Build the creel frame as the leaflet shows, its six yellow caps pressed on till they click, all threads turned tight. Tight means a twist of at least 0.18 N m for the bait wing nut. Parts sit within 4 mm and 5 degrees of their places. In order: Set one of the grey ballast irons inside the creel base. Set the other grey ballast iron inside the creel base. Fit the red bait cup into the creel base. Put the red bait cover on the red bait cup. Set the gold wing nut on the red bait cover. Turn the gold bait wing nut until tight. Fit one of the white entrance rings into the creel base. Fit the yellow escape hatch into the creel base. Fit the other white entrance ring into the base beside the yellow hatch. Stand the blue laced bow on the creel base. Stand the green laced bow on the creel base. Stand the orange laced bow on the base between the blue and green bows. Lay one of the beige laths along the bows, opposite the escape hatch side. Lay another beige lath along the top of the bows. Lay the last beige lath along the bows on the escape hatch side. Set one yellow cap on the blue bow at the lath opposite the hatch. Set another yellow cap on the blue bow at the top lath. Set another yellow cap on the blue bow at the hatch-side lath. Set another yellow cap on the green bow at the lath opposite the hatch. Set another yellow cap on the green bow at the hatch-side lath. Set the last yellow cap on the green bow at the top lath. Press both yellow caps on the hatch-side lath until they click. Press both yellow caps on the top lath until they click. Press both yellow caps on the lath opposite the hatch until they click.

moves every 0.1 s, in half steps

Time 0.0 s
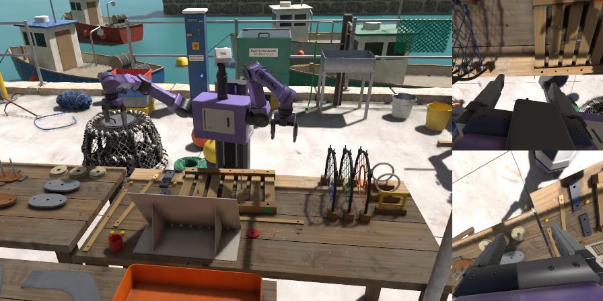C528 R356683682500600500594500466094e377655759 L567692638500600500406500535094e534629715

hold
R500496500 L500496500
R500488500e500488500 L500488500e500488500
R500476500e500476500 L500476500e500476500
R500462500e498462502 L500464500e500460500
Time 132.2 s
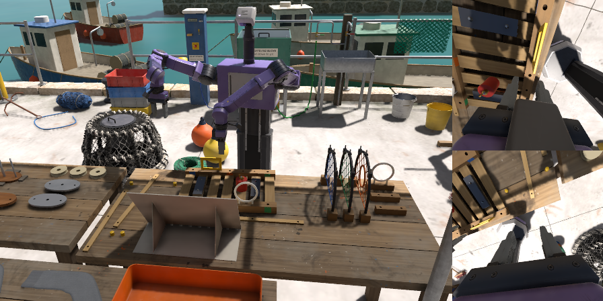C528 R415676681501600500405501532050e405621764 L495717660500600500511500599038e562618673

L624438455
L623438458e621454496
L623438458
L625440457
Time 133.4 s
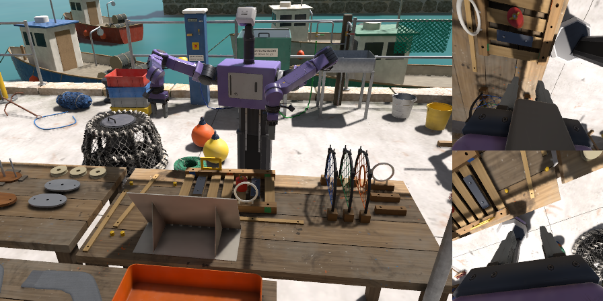C528 R415676681501600500405501532050e405621764 L555688639500600500512500599038e620606682

L637470461
L640482465e593540545
L642490466e588550545
L643496468499502498500e584558544
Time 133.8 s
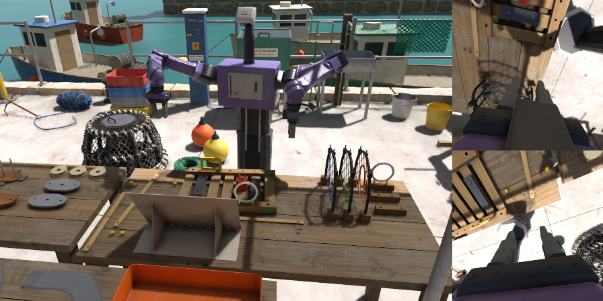C528 R415676681501600500405501532050e405621764 L578685634500600500512500599038e635612690

L643500468e575562543
L643500468e570574540
L644502470e564592534
L643500468e556604530
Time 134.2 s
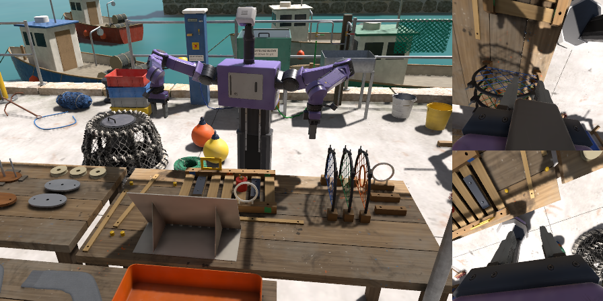C528 R415676681501600500405501532050e405621764 L600684629499600500513500599038e647624697

L644502470e543602522
L646502469e533588523
L648502470
L648502470501500497500
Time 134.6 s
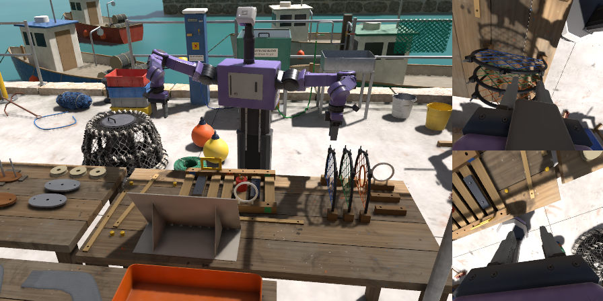C528 R415676681500600500405500532050e405621764 L624684623500600500513500599038e654639701

L646502469
L644502470
L644504472
L644510478
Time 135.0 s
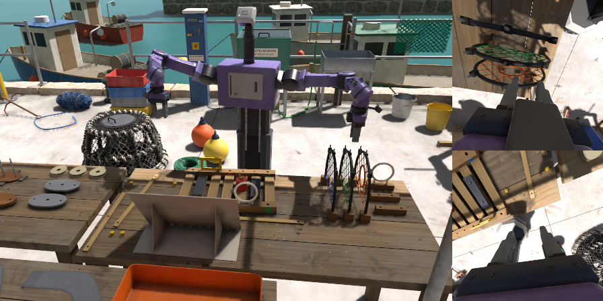C528 R415676681500600500405501532050e405621764 L647685619499600501513500599038e654641701

L643520487
L640538503
L633554515
L624570531
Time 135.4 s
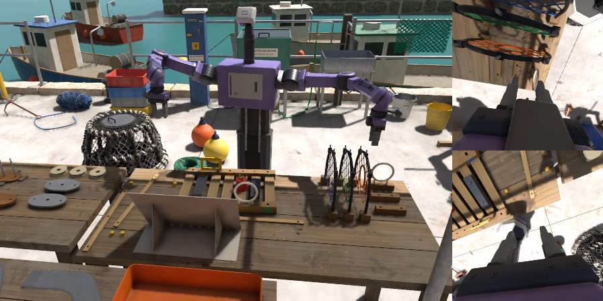C528 R415676681500600500405501532050e405621764 L669691619499600500513500599038e654641701

L614582540
L604588548499502498500
L593590547
L569584536
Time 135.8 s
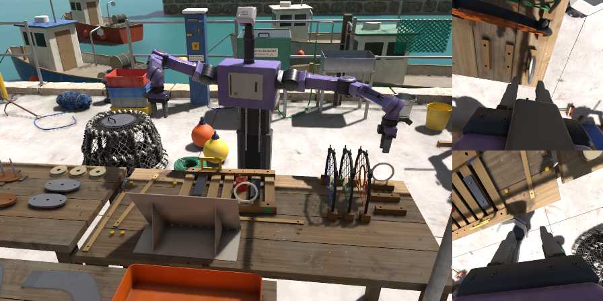C528 R415676681500600500405500532050e405621764 L685705626500600500514500599038e656648704

L544574524
L520550510
hold
hold
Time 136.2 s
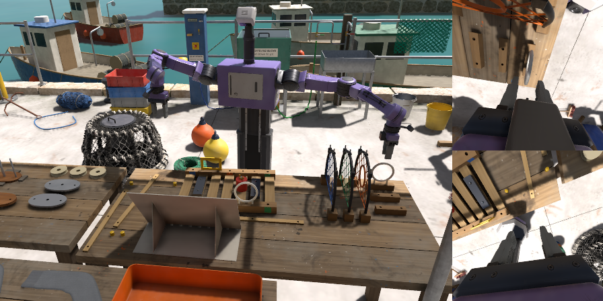C528 R415676681500600500405500532050e405621764 L689713628500600500514500599038e656650705

hold
hold
L497518503
L497538505
L496556506
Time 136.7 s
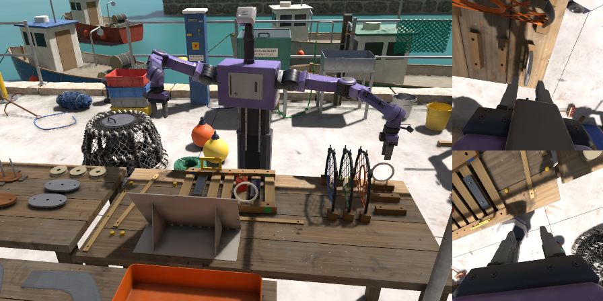C528 R415676681500600500405500532050e405621764 L689715628500600500514500599038e656650705

L499560503
L501558502
L503550501
L500532500
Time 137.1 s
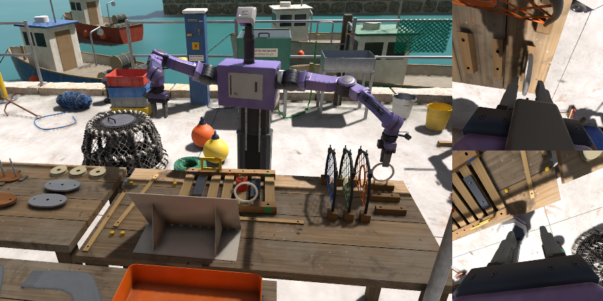C528 R415676681500600500405500532050e405621764 L689725629500600501514499599038e655649703

L500516500
hold
hold
hold
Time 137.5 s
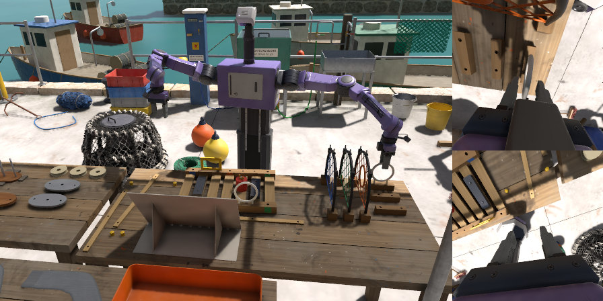C528 R415676681500600500405500532050e405621764 L689727629500600500514500599038e655648702

L500500500500500500462
hold
hold
hold
L500486500
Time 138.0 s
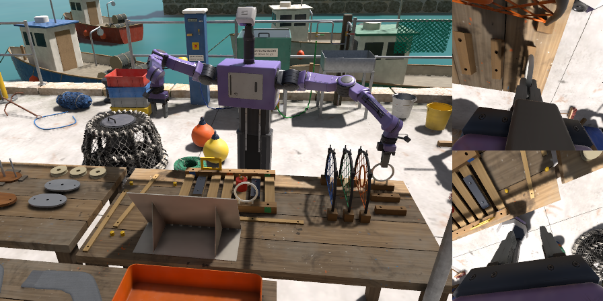C528 R415676681500600500405500532050e405621764 L689727629500600500514500599009e655648702

L500462500
L500438500
L500426500
L492430515501500502500
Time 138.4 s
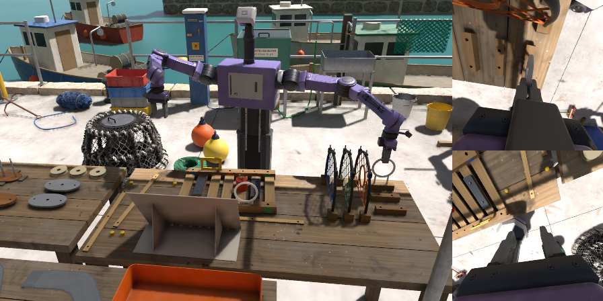C528 R415676681500600500405500532050e405621764 L689719629500600500514500599009e656651705

L481440540501498502500
L469454571501496502500
L459464600500494500500
L443472607501492497500
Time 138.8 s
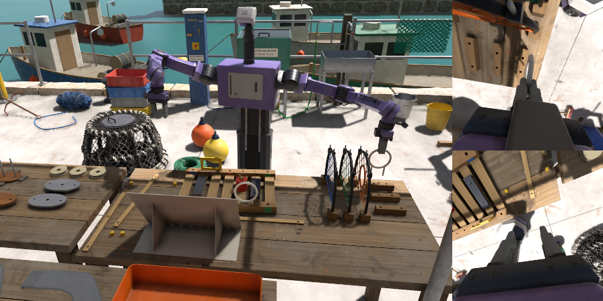C528 R415676681500600500405500532050e405621764 L684711637499600499513501599009e658665717

L417480595501492497500
L390488570502492499500
L370496547503492501500
L361500533e501502542
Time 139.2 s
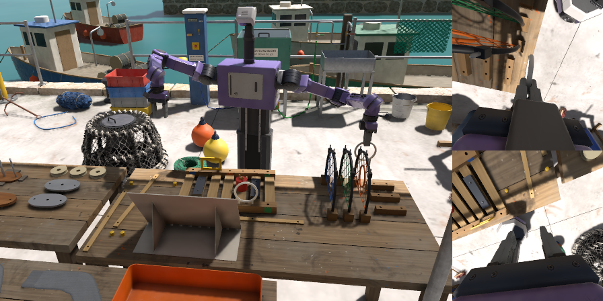C528 R415676681500600500405500532050e405621764 L669708650501600499508501600009e658673731

L358502528503494503500e502498531
L357502526503494503500e504492518
L356504524501494502500e504486507
L355504520501494502500e506480494
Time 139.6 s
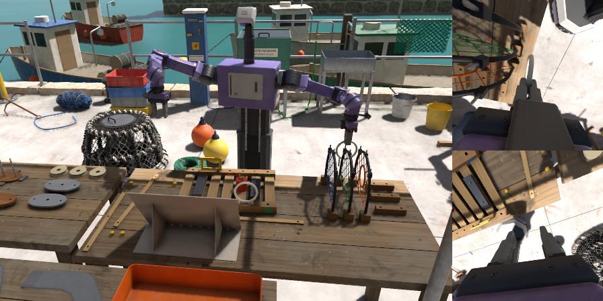C528 R415676681500600500405500532050e405621764 L647708654501600500504500600009e658672735

L354506516501494502500e508474479
L354508512503494503500e508470461
L355510506503494503500
L355512501503494503500
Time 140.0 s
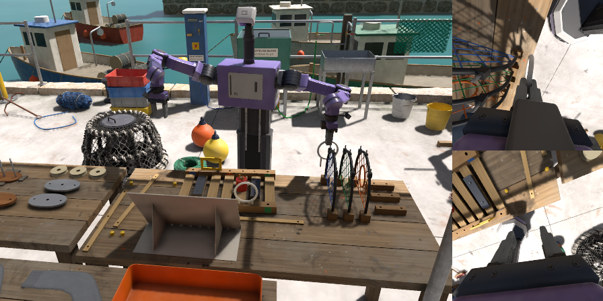C528 R415676681500600500405500532050e405621764 L624709656501600500500500600009e660667730

L356512497501494502500
L357512494501494502500
L359512494501494502500
L370512494501494502500
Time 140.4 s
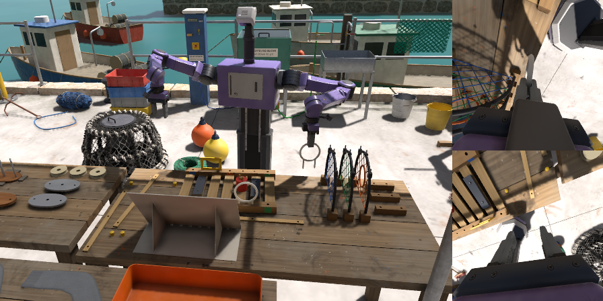C528 R415676681500600500405500532050e405621764 L601710654502600500497500600009e659656714

L387512497501494504500
L418510500
hold
L480504502
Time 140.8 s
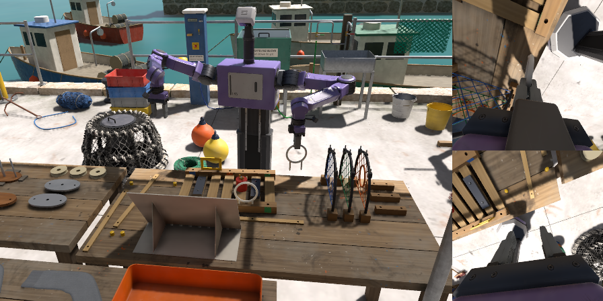C528 R414676681500600500405500532050e405621764 L586712653501600500494500600009e654646701

hold
hold
hold
hold
